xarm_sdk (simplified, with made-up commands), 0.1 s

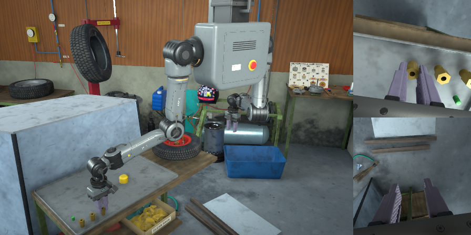R 299 -341 112, 1 0 -100, -98 -18 -1, 40. L 79 622 37, 0 0 -100, -24 97 0, 19. Base. Camera -940 876 837, 79 -50 -35, -54 -84 -1
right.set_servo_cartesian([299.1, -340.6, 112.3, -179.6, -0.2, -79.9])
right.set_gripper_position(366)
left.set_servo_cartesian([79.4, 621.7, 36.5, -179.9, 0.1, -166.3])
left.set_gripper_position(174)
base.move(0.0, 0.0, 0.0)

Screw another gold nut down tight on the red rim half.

right.set_servo_cartesian([299.1, -340.4, 112.1, -179.6, -0.2, -79.9])
left.set_servo_cartesian([81.9, 620.1, 62.5, -179.9, 0.1, -165.8])
left.set_gripper_position(0)
base.move(0.0, 0.1, 0.0)
